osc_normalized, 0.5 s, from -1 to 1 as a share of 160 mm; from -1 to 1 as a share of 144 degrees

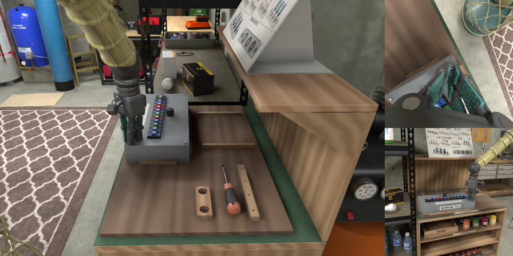R 633 -101 97, -1 1 -100, -33 94 1, 8. Camera 472 -843 558, 38 77 -50, 90 -44 1

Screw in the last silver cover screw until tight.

[-0.034, -0.107, -0.001, -0.005, -0.001, -0.446, 1.00]
